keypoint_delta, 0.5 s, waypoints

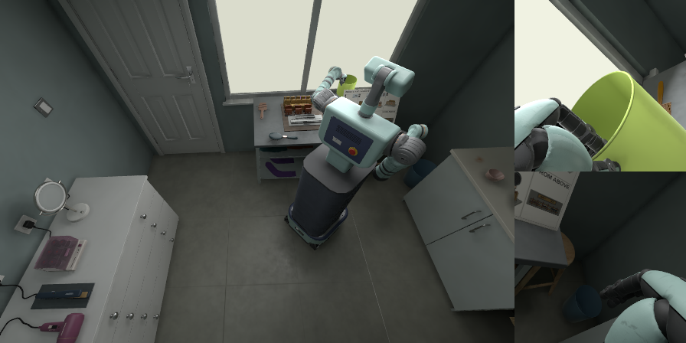R 910 1050 916, 0 100 0, 75 0 66, 81, tips 13 -10 103, 18 89 104, 3 90 105. L 643 1041 1550, 19 97 14, -74 23 -63, 0, tips 12 -31 104, 17 -41 105, 4 -44 105. Base. Camera 1996, -3 82 57, 100 4 0

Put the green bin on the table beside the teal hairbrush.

R499500500 L453447477532494506535489500t504480492i499513494m500506498
